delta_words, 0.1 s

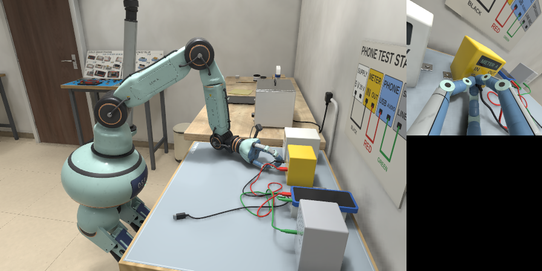R 255 441 838, 75 6 -66, -66 -1 -75, 0, tips 0 -5 145, 8 4 146, -8 4 146. Base. Camera 489, -1 38 93, 100 2 0

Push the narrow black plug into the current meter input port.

R right 3 near 1 open 7t501507496i475492482m523493485
